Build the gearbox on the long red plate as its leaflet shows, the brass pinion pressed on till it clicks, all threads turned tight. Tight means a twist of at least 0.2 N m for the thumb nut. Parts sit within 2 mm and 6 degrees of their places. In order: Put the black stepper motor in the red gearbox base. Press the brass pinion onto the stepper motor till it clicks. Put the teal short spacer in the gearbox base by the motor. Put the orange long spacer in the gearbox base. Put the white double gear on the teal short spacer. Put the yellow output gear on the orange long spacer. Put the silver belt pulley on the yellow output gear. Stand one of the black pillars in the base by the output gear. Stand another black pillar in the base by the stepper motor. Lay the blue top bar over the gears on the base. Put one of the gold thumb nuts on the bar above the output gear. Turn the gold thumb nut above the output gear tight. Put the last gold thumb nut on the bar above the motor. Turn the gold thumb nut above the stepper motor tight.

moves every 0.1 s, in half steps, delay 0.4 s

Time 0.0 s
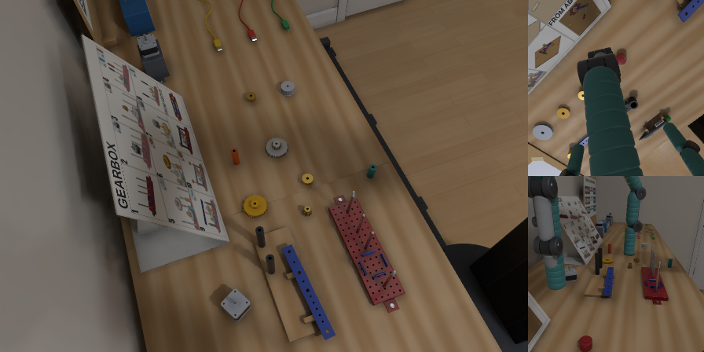C560 R531666236500600500468500595128e564561274

hold
B500495500
B500484500
B500468500
B500455499
B501447499
B501444499
B500447500
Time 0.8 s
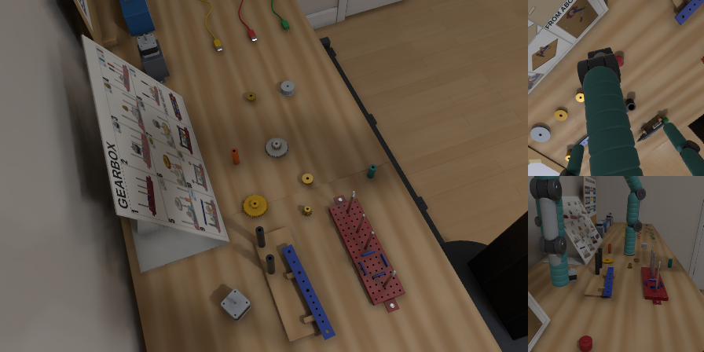C560 R530666240500600500468500595128e563561276

B500455500
B500467500
B500482500
hold
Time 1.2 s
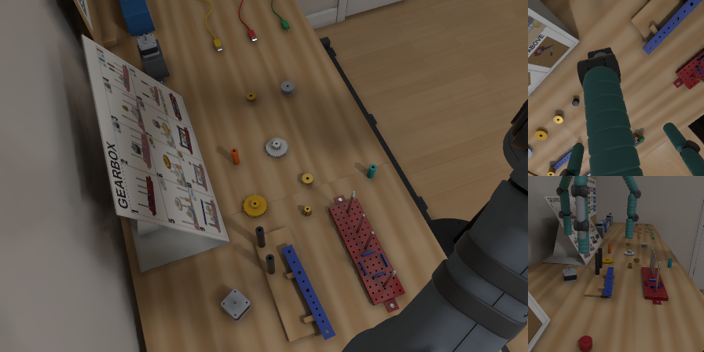C560 R522666263500600500469500595128e556561298

hold
hold
hold
hold
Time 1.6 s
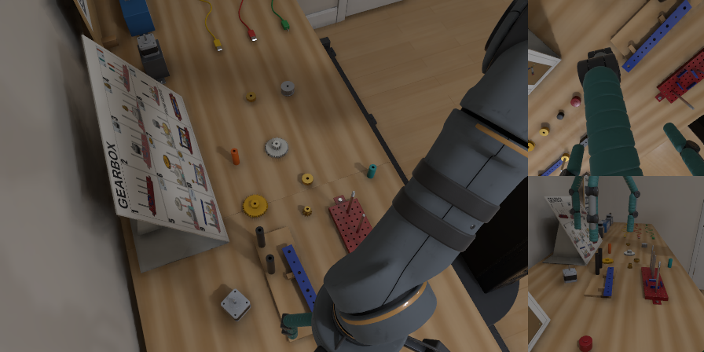C560 R518665275500600499469501595128e551561312

hold
hold
R483510511500488500494
R465520524500476500488
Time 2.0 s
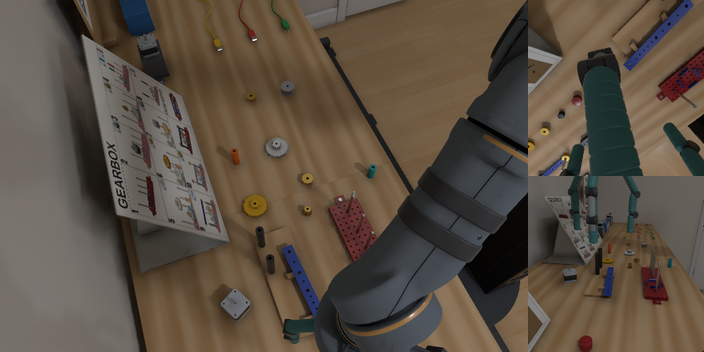C560 R518666274500600500468500595128e551561312

R452526531500470500500
R448528531500466500485
R448528531500464500500
R448528531500466500490
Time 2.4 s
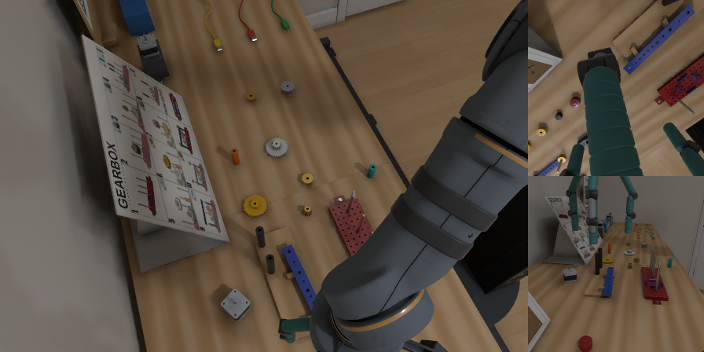C560 R516667276500600500463500593126e550562312

R448528533500466500500
R448528533500466502490
R448528533500466502500
R448528531500466500490
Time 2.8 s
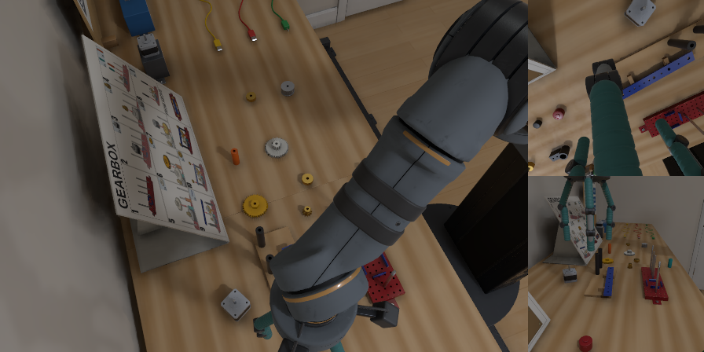C560 R504673283500600500440500580108e542567315

R448528533500466500500
R448530531498464502489
R448528533498466502500
R450528531500466502491
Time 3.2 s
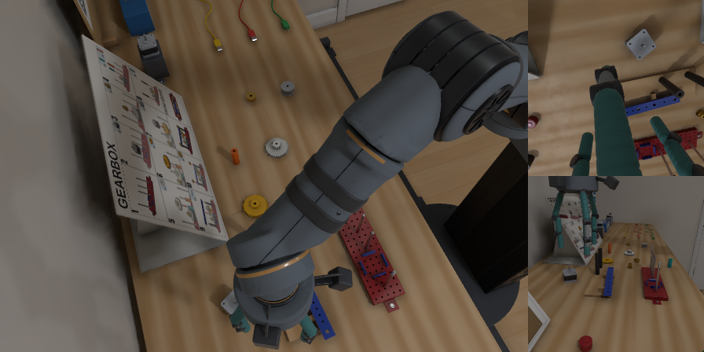C560 R493679290501600501421500561095e534574318

R452526527500468502500
R459522524500472500500
R475512517500484500500
hold
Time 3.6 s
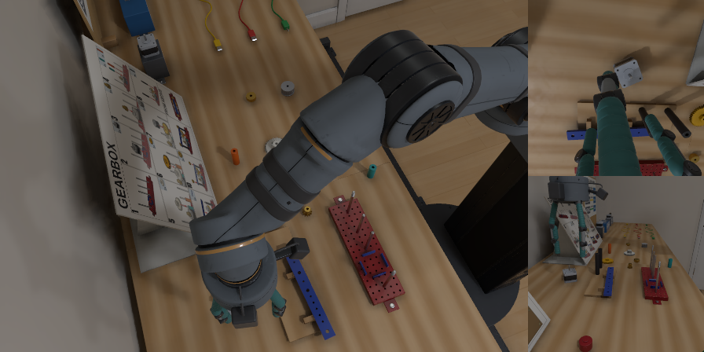C560 R481686297500600500408500538080e526582322

hold
hold
hold
hold
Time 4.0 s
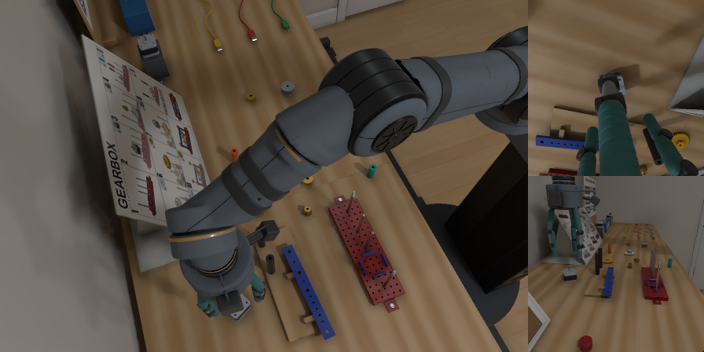C560 R474690301501600500402501522076e521590324

R500522498
R500544496
R498562496500500502500
R498566498
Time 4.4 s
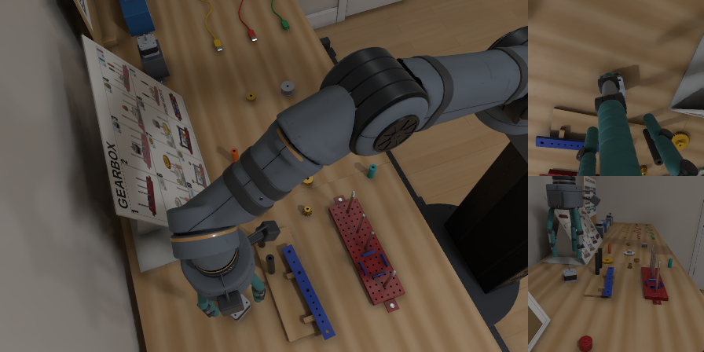C560 R474689301500600500403500522076e521590324

R502556500
R500538500
R500518500
hold
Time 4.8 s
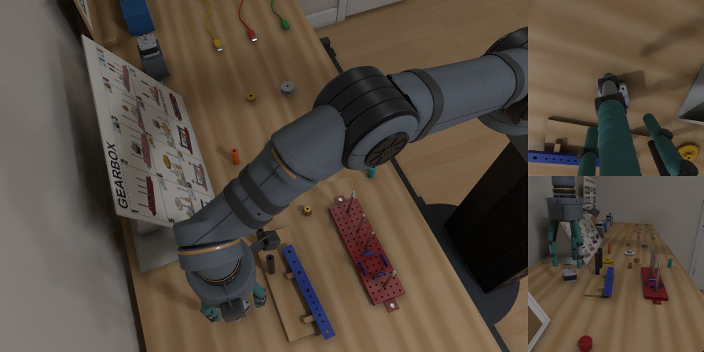C560 R474702300500600501403500523076e519597323

hold
R500500500
hold
R500500500500502500460
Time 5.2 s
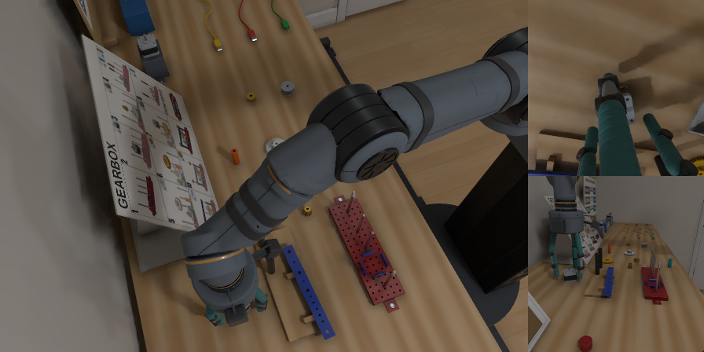C560 R474707300500600500403500522076e518601322

R500500500500500500460
R500500500500500500460
R500500500500500500460
R500500500500500500460
R500500500500500500460
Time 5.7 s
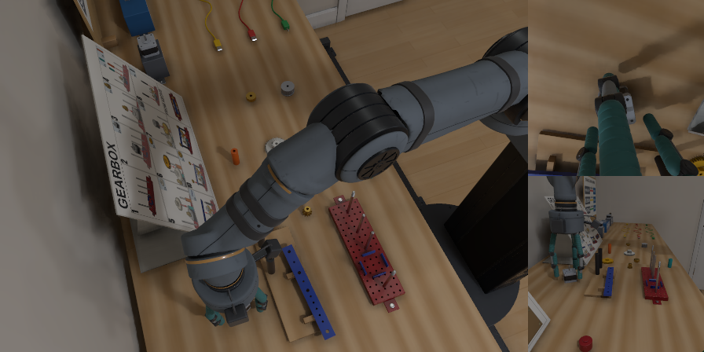C560 R474707300500600500403500523075e518601323

R500500500500500500490
R500500500500500500490
R500500500500500500490
hold
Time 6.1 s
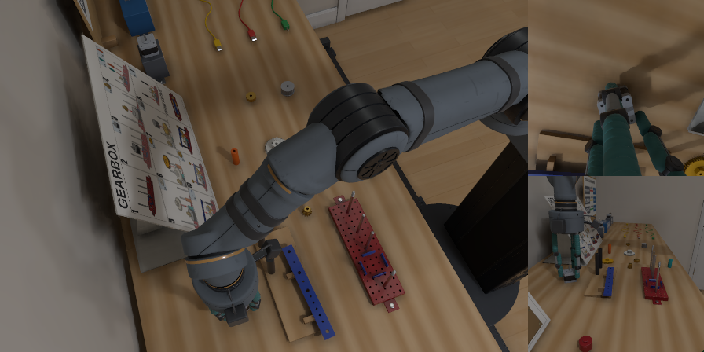C560 R474707300500600500403500523049e518601323

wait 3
R500478500
R502454500
R518432505500504500500
R535422510500510500500
R553422513500514498500
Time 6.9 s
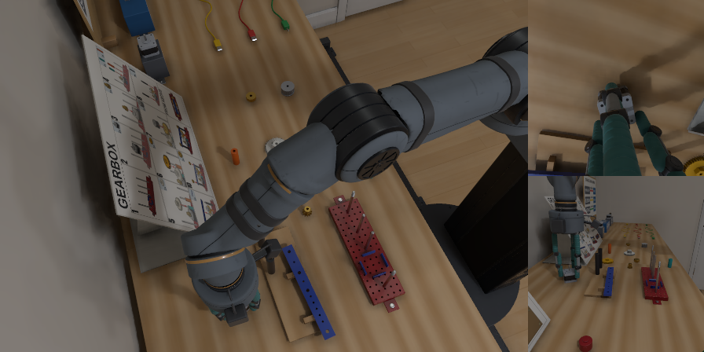C560 R474707301500600500403500523049e518599323

R569432516500516498500
R579446521500518498500
R587458523502518498500
R591470523502520496500
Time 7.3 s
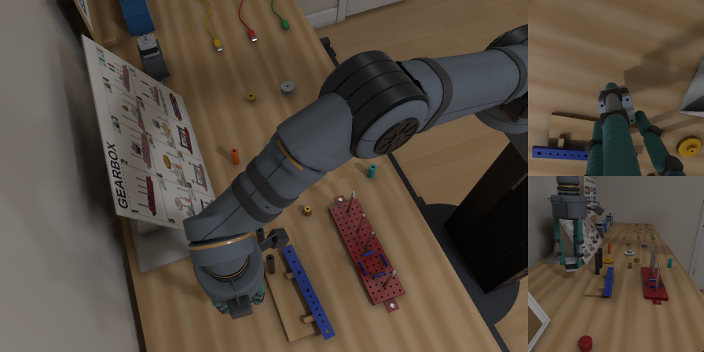C560 R478694302499600500404499526049e522588325

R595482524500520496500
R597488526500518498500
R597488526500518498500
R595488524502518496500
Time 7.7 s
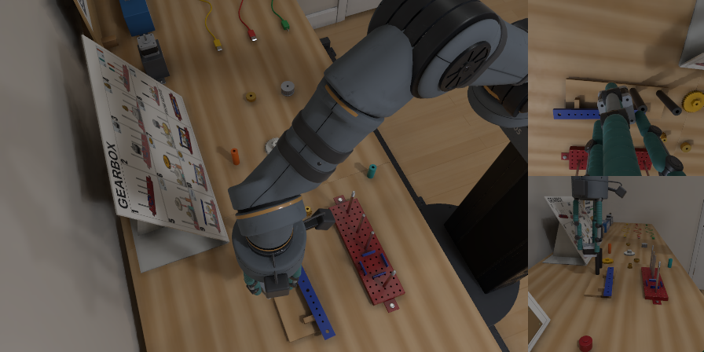C560 R497681307498600500408498540049e536566330

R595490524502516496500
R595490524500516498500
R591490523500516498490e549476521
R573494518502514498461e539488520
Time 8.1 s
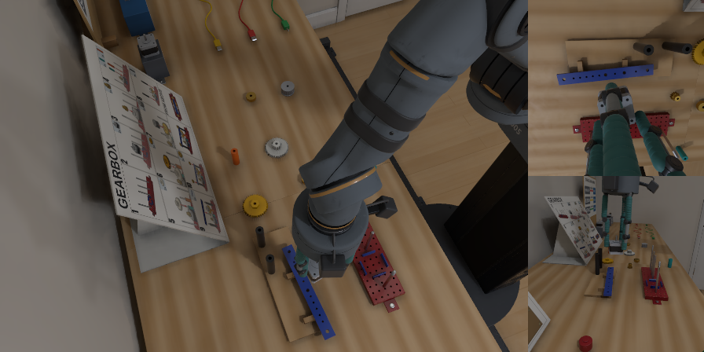C560 R515679312498600500414499551049e545558333

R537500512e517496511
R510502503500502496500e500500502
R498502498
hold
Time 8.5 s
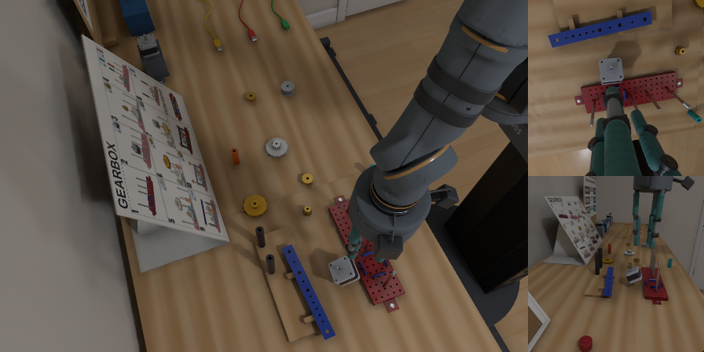C560 R537676317498600500422499563036e559551338

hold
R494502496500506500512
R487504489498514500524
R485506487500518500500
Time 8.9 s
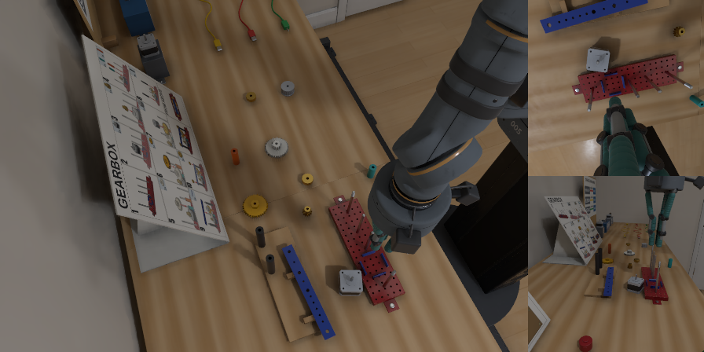C560 R540677318500600500424499564007e559551338

R485504487500516500533
R487504487500516500500
R487506489500516500529
R487508489500516500500
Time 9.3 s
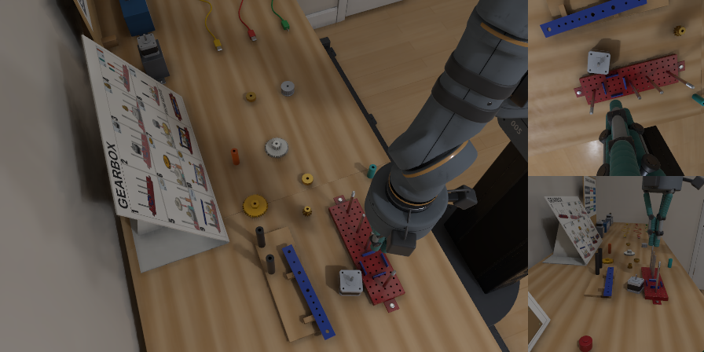C560 R539677317500600500427500568007e558551337

R485508487500516500523
R485510489500516502500
R485514489500516502517
R487526489500516500500
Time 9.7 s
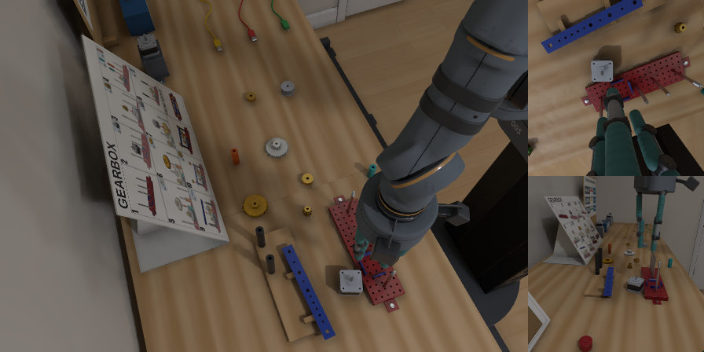C560 R535678314500600500437500578045e554553334

R487536489500516500510
R490544491
R498546498498504502500
R502530500
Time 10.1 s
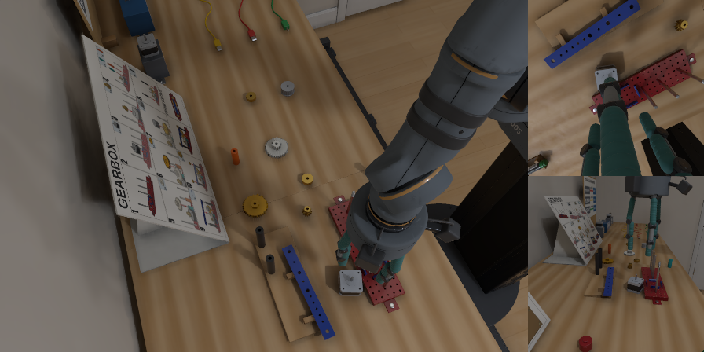C560 R532681312500600500446500584067e552555331

hold
R500500500500500500500
hold
hold
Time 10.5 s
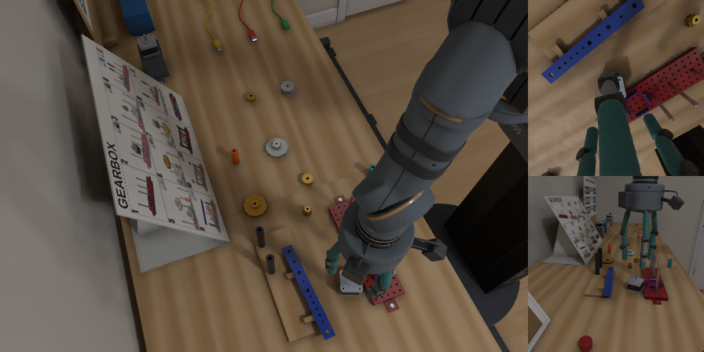C560 R531691310500600500453500588077e545562325

R500520500
R500540500
R498556498
R498562498
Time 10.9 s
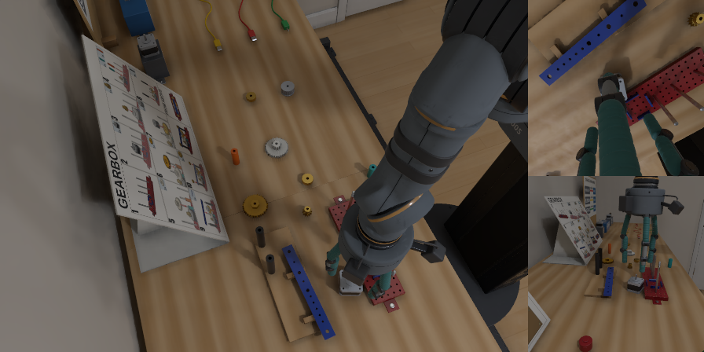C560 R530691310500600500453500588077e545562325

R500550500
R500534502
R500516500
Re505508510
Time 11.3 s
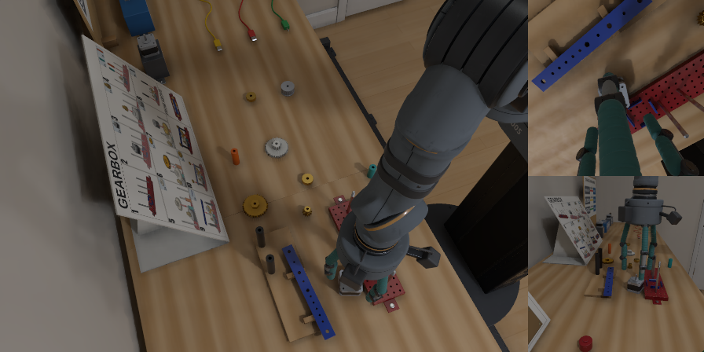C560 R530701310500600500453500588077e539572319

hold
hold
hold
R500502500500500500460
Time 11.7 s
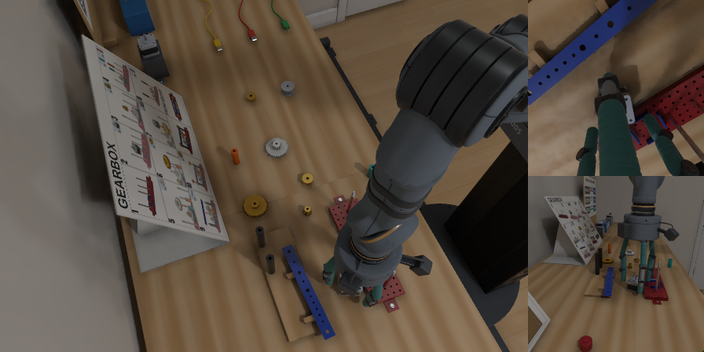C560 R530707310500600500453500588077e538576318

R500500500500500500460
R500500500500500500460
R498502498498500500460
R498502496498500502460
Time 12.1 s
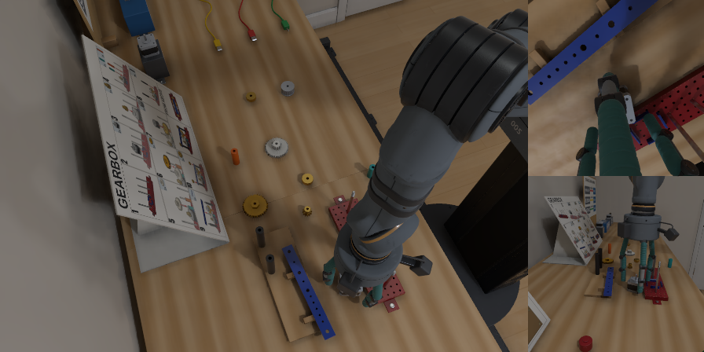C560 R530707310500600500453500588077e538576319

R494504492498498502460
R496504494500500500460
R498504496498500502490
R500504498498500502490
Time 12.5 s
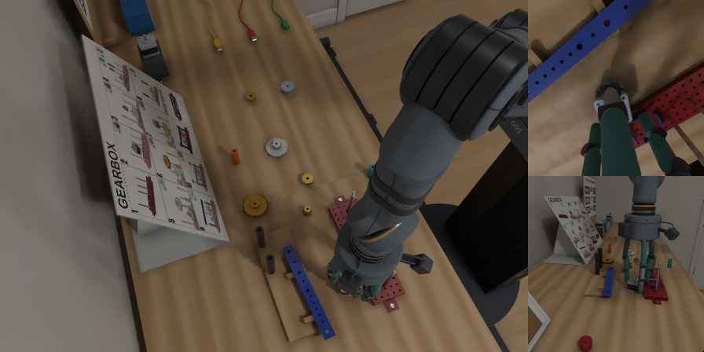C560 R531707311501600501454500589055e538576319

R498504498498500500490
hold
hold
hold
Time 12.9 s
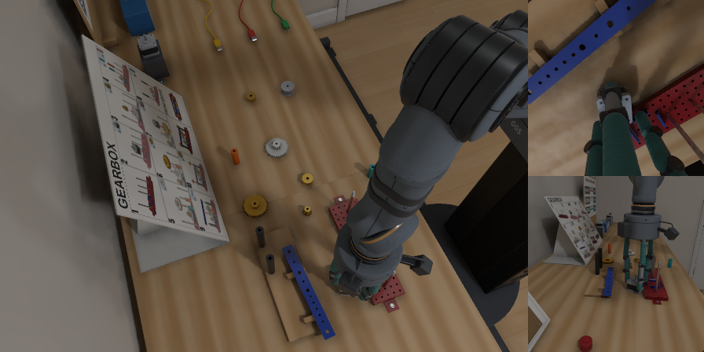C560 R530707310500600501453500588052e538575319

hold
hold
R498484498
R498458498
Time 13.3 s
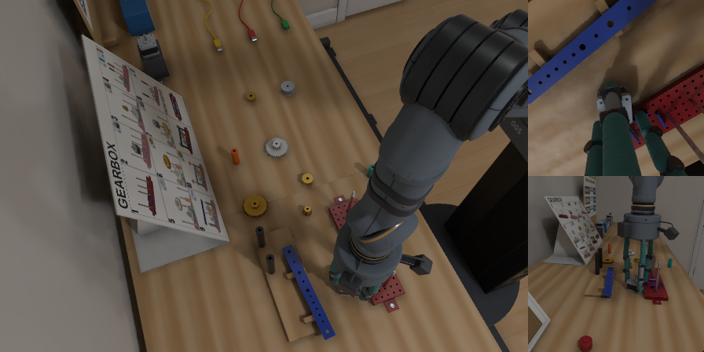C560 R530707310501600501453500588052e538576319

R502430500
R502412500
R504408502502498500500
R508412506502492500500
